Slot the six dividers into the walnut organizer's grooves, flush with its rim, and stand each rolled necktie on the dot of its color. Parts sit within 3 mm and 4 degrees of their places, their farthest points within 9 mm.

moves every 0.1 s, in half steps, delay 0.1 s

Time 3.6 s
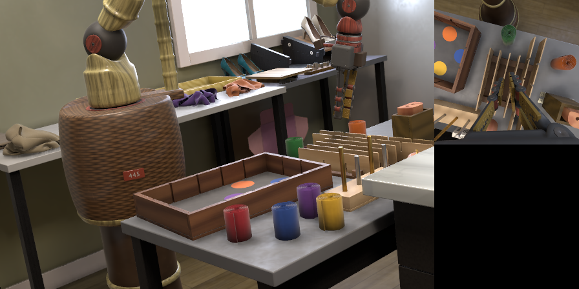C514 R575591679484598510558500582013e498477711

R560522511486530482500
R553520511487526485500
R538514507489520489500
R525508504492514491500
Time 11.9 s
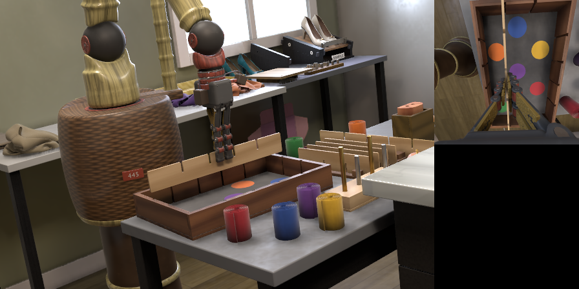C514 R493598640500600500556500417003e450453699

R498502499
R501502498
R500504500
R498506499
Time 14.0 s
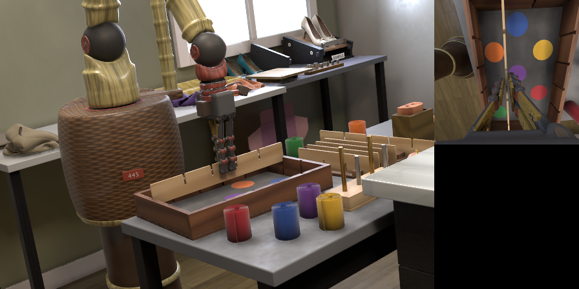C514 R494605639500600500557500418015e453457696

R496492499498482499540
R496490499498476499540
R496490499500468500540
R496488499500464500540
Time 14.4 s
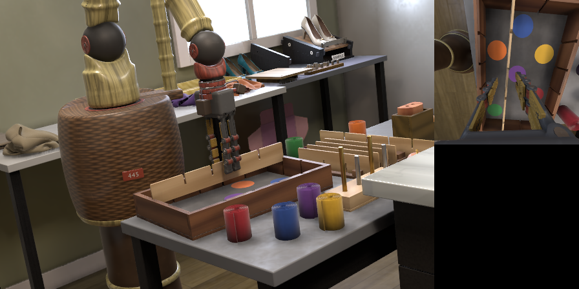C514 R493603638501600499568499427045e452456696

R496488499500462500540
R496486499500462500540
R496488499500462500540
R497488498500462500540
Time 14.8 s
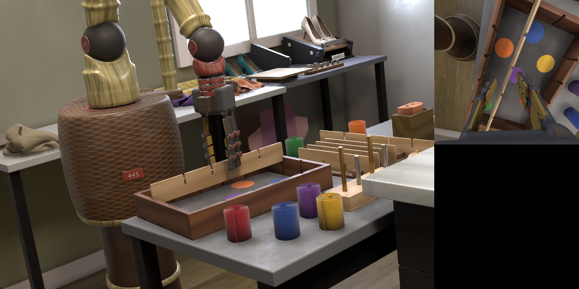C514 R493602638500600499586499449056e451455697

R497488498500462500540
R497488498500462500540
R496488499500462500540
R496488499500464500540
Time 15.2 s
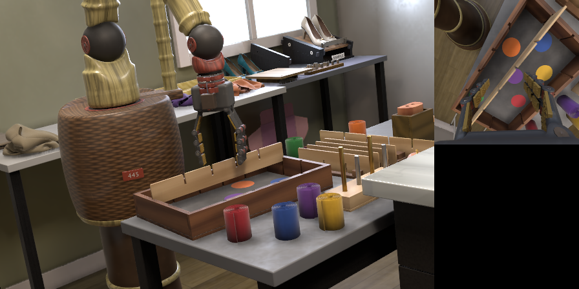C514 R493600637500600499597500475090e451454697

R496488499500464500538
R496488499500462500500
R496490499500462500500
R496494499500462500500
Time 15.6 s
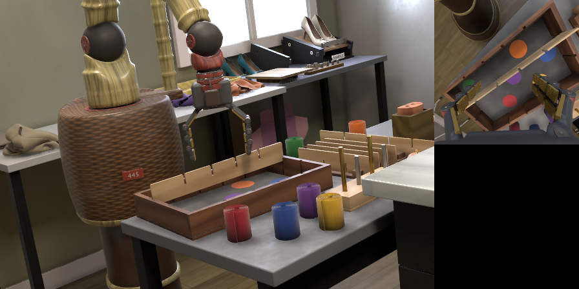C514 R492598637500600499600500503125e450453697

R496496499500464500500
R498500499500464500500
R498502499500464500500
R498504499500464500500
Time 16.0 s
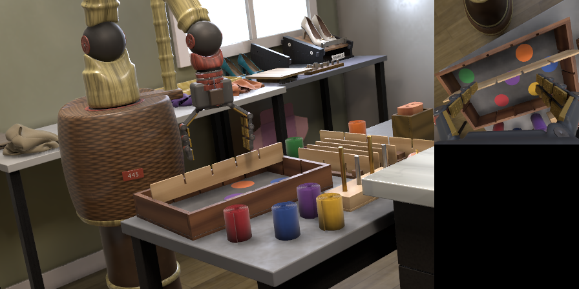C514 R492598636500600499595500530132e450453697

R497506500498470499500
R497508500498478499500
R496512502500488500500
R497516500
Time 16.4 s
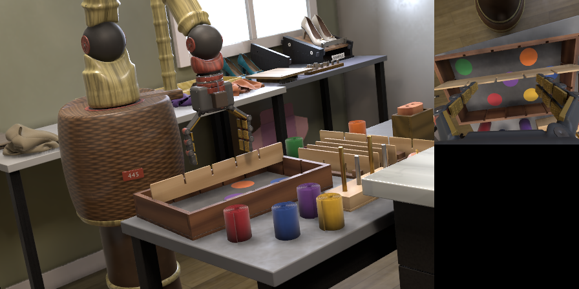C514 R492600636500600499588500548132e451454696

R497520500500498500500
R499520502
R498520503
R496522502
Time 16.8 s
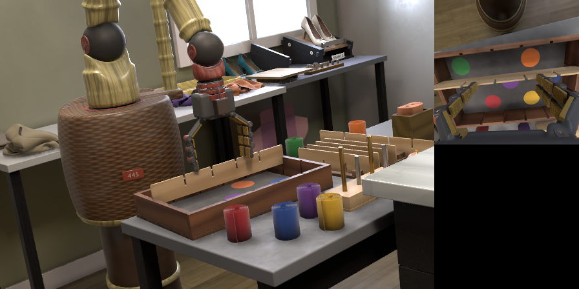C514 R492604636500600499587500550132e452457694

R496524502
R499526502
R499526502
R496524502
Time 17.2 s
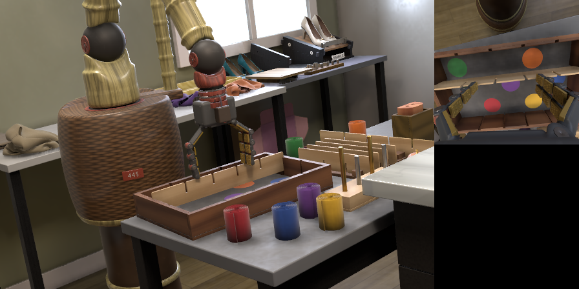C514 R492609636500600499587500550132e453459693

R496522502
R498518503
R498514503
R496514502
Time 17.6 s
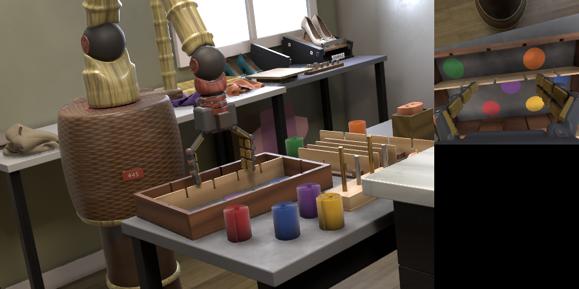C514 R492612636500600499587500550132e454462691

R496516502500502500500
hold
hold
R496502502
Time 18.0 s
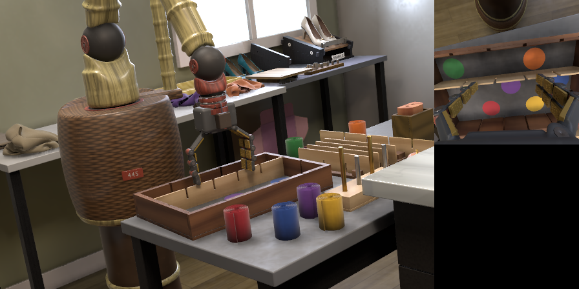C514 R492612636500600499587500550132e455462691

R498484503
R507458508
R522434514498500499460
R545436527498498499460
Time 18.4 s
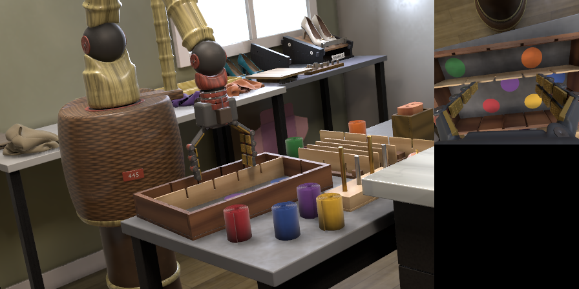C514 R494608636500600499587500550132e454460692

R567456537500496500460
R587476545502496501500
R598486546502496501460
R600490548501494498460
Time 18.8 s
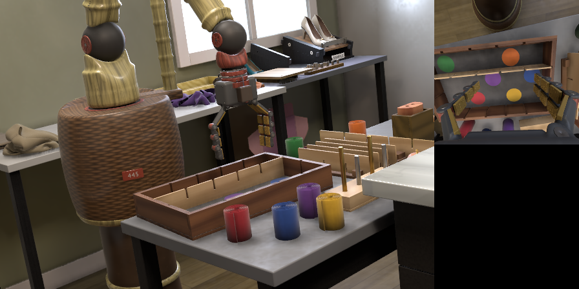C514 R510599644500600499586501552122e458455699

R599490549501494498460
R597486551500494497460
R600486550500496497460
R599488552501496498460
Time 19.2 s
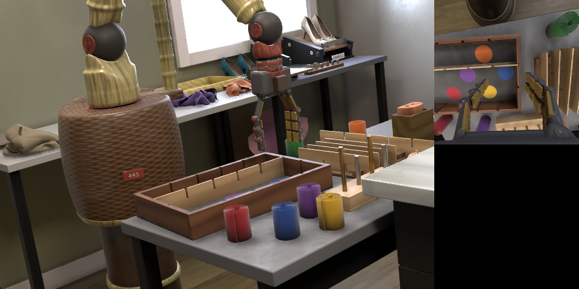C514 R531598655500600499583501555086e469458704

R600488550501494498460
R600488550501494498460
R600488550500494497460
R600488550500496497460
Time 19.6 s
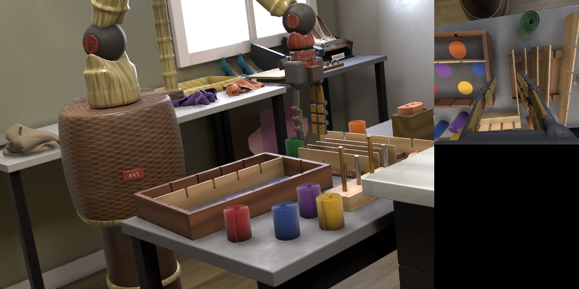C514 R553596665500600499581501558049e480462709

R600488550500496497500
R600488550501494498500
R599488549501494498500
R599488549500494497500
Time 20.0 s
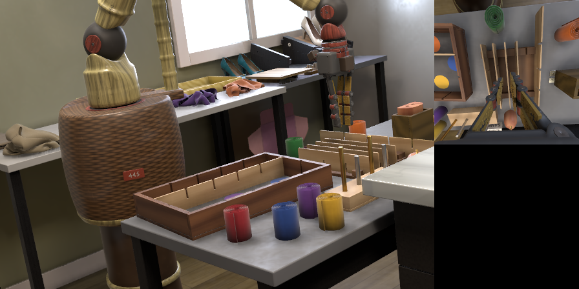C514 R575594676500600499579501561014e491469714

R594492548500496497500
R578500540501496498500
R556510529
R530514516500498497500
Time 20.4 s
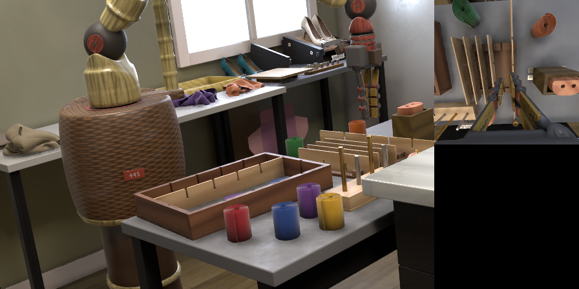C514 R594594685500600499577501564014e502479718

R509512507
R500504503
hold
hold
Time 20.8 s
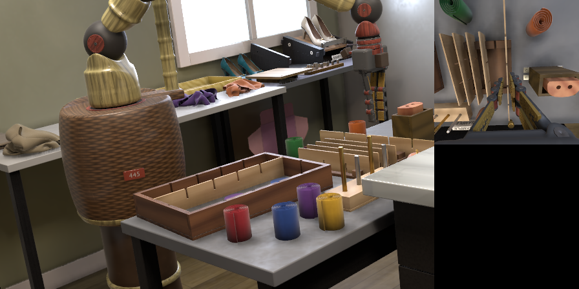C514 R597597686501600499577500564014e505483718

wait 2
R497502500
R497508500
R499520502
R500530503
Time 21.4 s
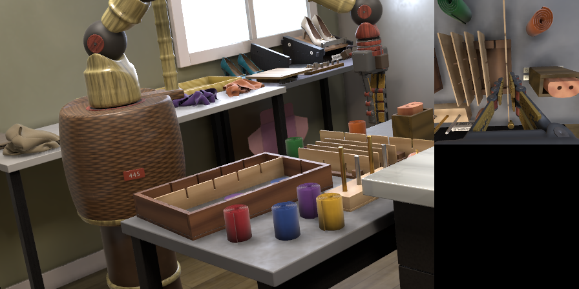C514 R597598686501600499577500564014e506484718

R499540502
R499544502
R497542500
R496538502
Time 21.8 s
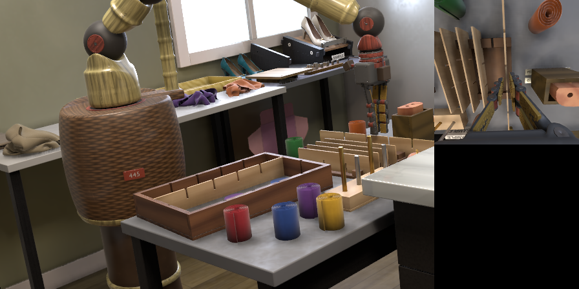C514 R598607686501600499577500564014e508489718

R496526502
R496514502
Re503542500
hold
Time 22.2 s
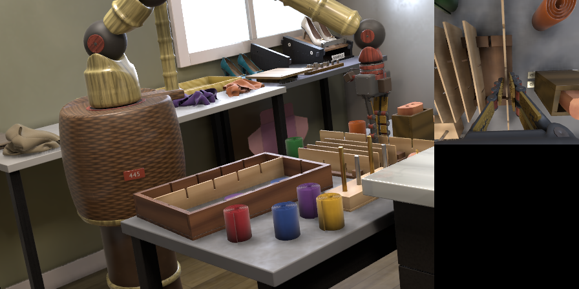C514 R598614686501600499577500564014e509493717

Re504532498
R499496502500500500486
hold
R496498502
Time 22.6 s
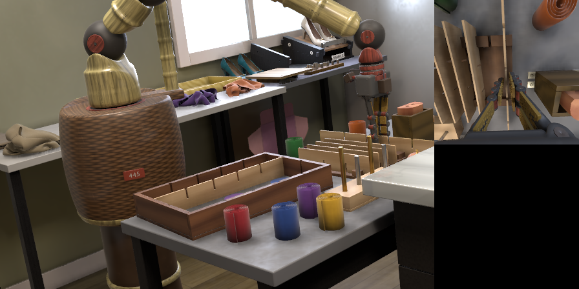C514 R598614686501600499577500564014e509494717

hold
hold
hold
hold
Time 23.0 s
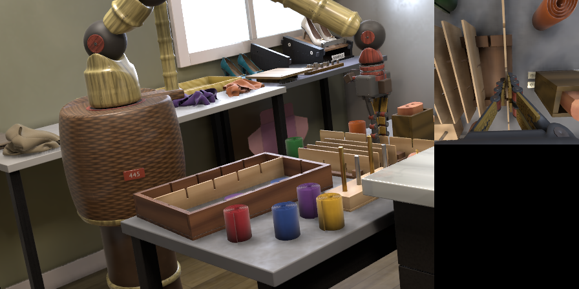C514 R598614686501600499577500564004e509494717

hold
hold
hold
R496482502
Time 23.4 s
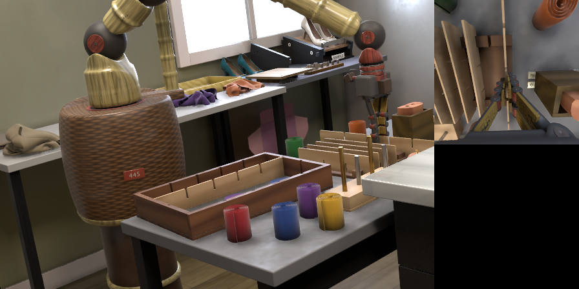C514 R598614686501600499577500564003e509494717

R496468502
R491444498501496498500
R483430492500494500500
R468424480500486500500
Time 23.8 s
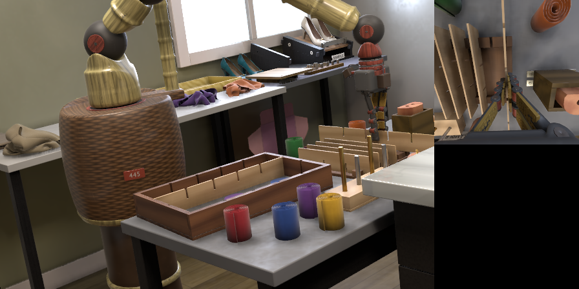C514 R597609686501600499576500565003e507490718

R449432468502478501500
R430448456502470501500
R418466449502464501500
R411482445500462503500
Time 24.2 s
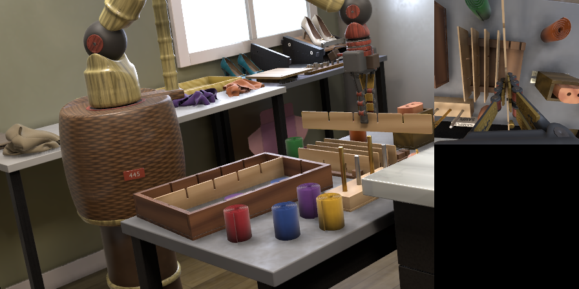C514 R588595680502600500565499576003e499477715

R411488445499462502500
R411494445499462502500
R411496445499460502500
R412494444499460502500
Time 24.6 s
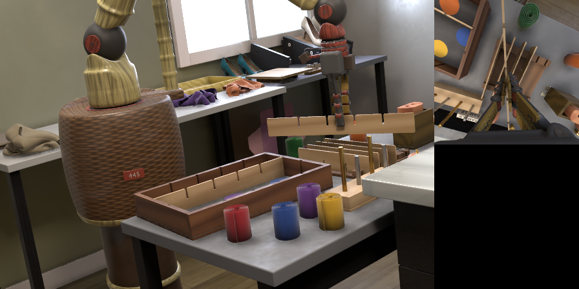C514 R569593668501600500541500591003e489469710

R411494445499462502500
R411494445500462500500
R411496445500460500500
R410496443499460502500
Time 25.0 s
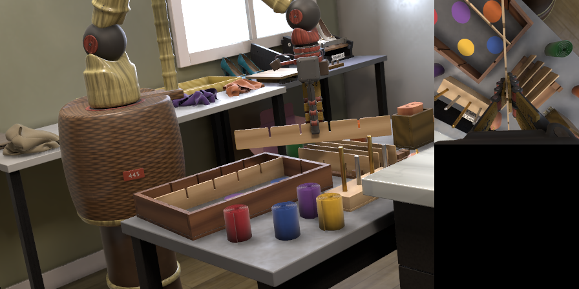C514 R551593655501600500514500599003e479463705

R412496444499462502500
R411496445499462502500
R411496445499460502500
R412496444499460502500
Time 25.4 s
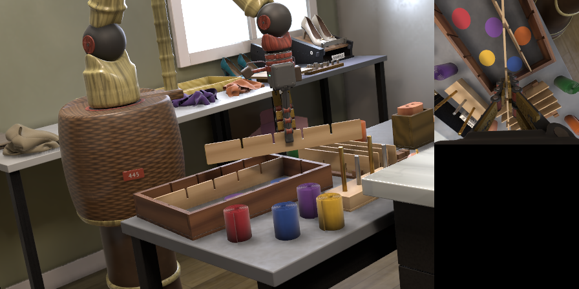C514 R532593643501600500485500599003e469460700

R412496444499462502500
R415500446500464500500
R421502451500466500500
R437510464499472502500
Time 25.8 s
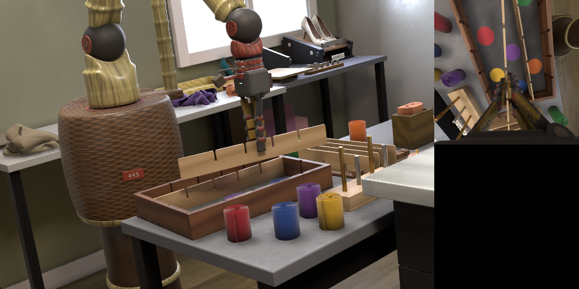C514 R514594631501600500458501591003e460458694

R454516474499480502500
R474516487499488502500
R489512494
R496506499
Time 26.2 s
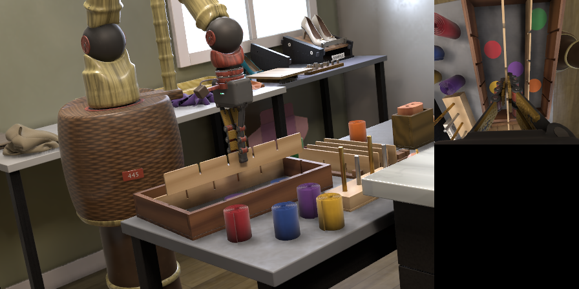C514 R504597624501600500444500583003e457459690

hold
hold
hold
hold
hold
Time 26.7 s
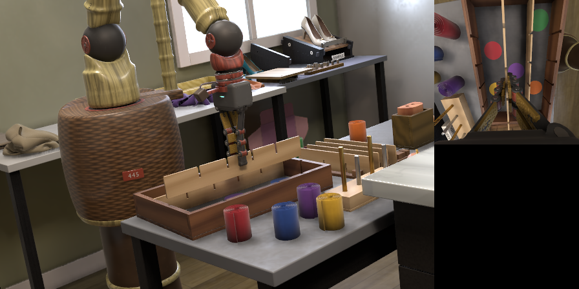C514 R504598624500600499444501583003e457460690

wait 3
R499498502
R499500502
R499502502500498500500
R497502500
R497504500
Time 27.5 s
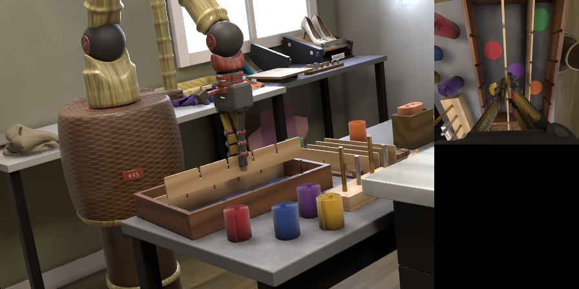C514 R504599624500600499443501582003e457461689

R499508502
R499510502
R499510502498500499500
R497512500
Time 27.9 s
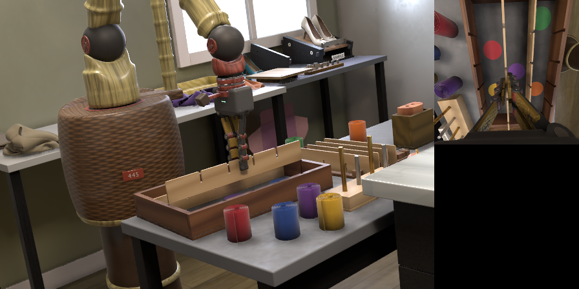C514 R504602624500600500443500582003e458462688

R497512500
R499512502
R499508502
R499506502
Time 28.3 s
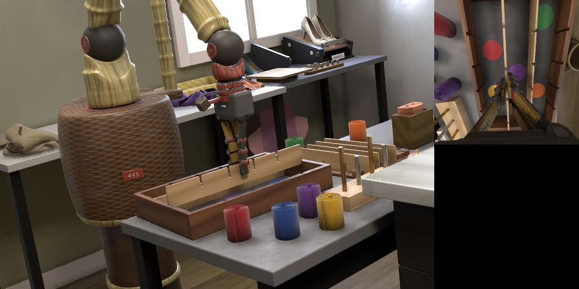C514 R504604624500600499443501582003e458463688

hold
Re498526503
hold
hold
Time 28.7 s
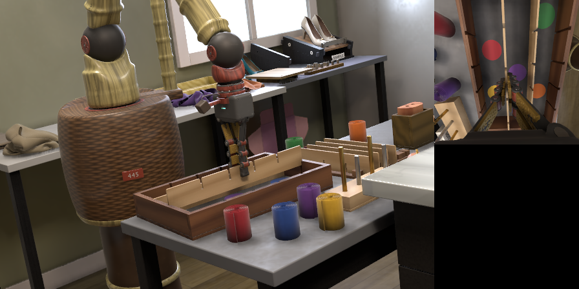C514 R504605624501600500443501582003e458465687

R499498502498500499540
R499496502501500498540
R499496502501500498540e499512502
R499494502498500499540e498512499
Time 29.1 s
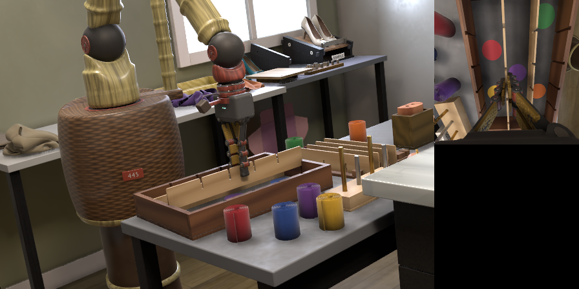C514 R504605624500600499443501582003e458465688

R496494502498504499540e500508500
R496492502500508500540e504506495
R494492501500516500540e503504492
R494492501500524500540e502504494
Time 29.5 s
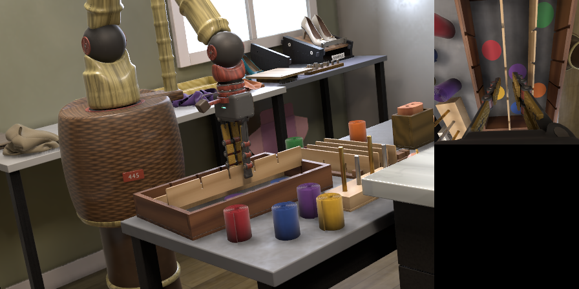C514 R504604624501600499446501584034e457465689

R494490501500532500540e501504496
R494486501500536500540e501502496
R494486501500538500540e501500496
R494486501500538500540e501502496
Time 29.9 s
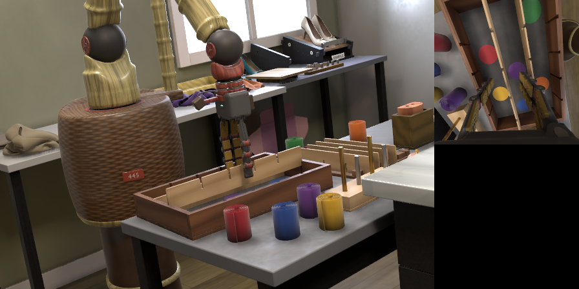C514 R503603623501600499465501594070e457464689

R494488501500538500540e501502496
R494488501500538500540e501502496
R493488502500538500535e501502496
R493488502500538500500e500502497
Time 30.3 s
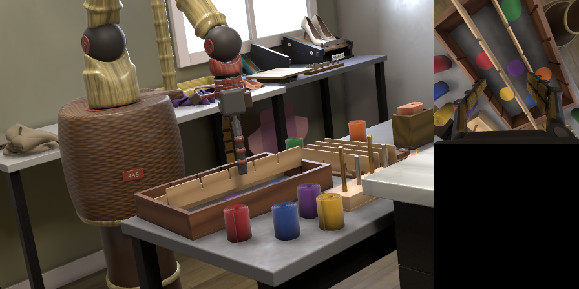C514 R503601623501600499493501600106e456463690

R494488501500538500500e501502496
R494486501500536500500e501502496
R494488501500536500500e501502496
R494488501500538500500e500502497
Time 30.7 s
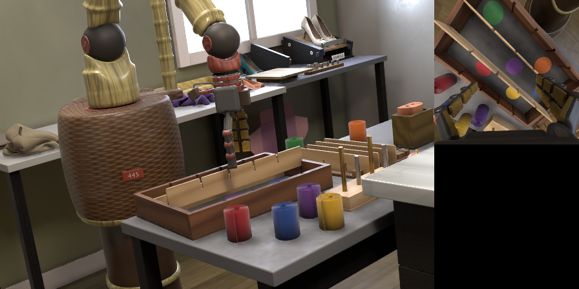C514 R502599623501600499521501598132e455462690

R494490501500538500500e501504496
R494492501500538500500e501504496
R494498501500536500500e503506492
R496500502500536500500
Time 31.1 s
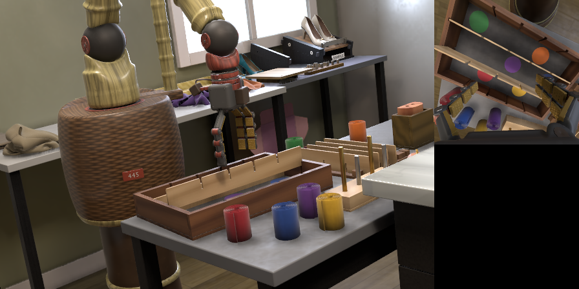C514 R501598623500600499547500588132e455461691

R495502503500536500500
R495502503500534500500
R496506502500528500500
R496508502500522500500
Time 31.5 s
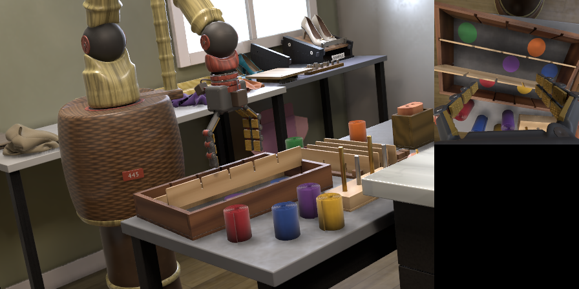C514 R501599623500600499569500572132e455461690

R496512502500514500500
R497516500498506499500
R499520502
R498520503500500500500
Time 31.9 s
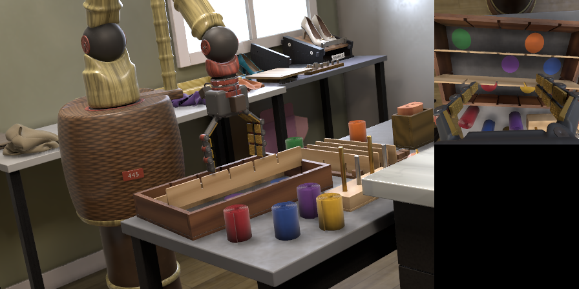C514 R501602623500600499577500564132e455463689

R498520503
R496524502
R497524500
R498524503
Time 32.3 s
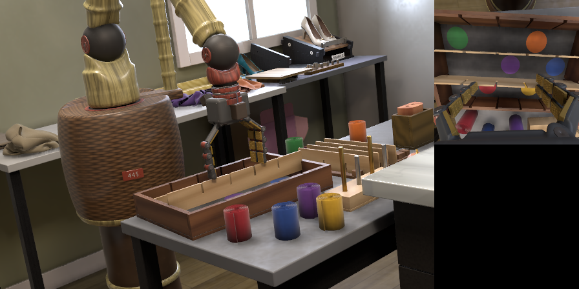C514 R501606623500600499577500564132e456466688

R498524503
R498522503
R497520500
R497518500
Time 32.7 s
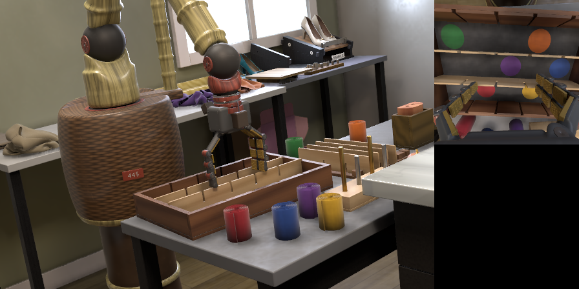C514 R501611623500600499577500564132e458468686

R498514503
R498516503
hold
hold
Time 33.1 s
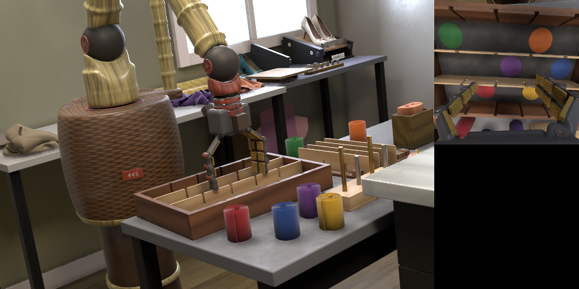C514 R501612623501600499577500564132e458469685

R496506502
R498492503
R502468507
R512446514500500500490
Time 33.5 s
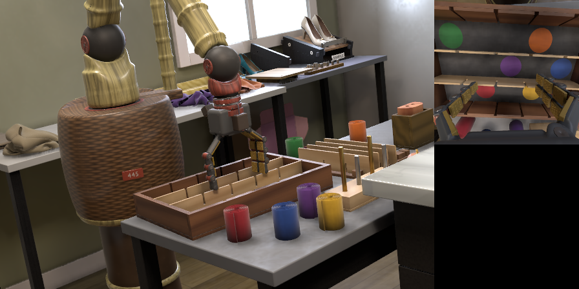C514 R501612623500600499577500564132e458469686

R527438527498500499460
R545448540500500500460
R563468552500500500460
R578486559
